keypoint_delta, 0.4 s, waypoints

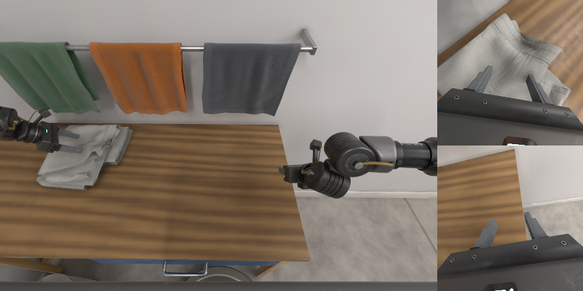R 250 590 356, -4 79 62, 100 0 7, 60. L -558 615 490, 53 79 32, 51 0 -86, 74. Base. Head 0 52. Camera 1519, 0 79 61, 100 0 0

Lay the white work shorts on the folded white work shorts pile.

R500500500500500500500500500 L534524492500500510490500504 B500500500
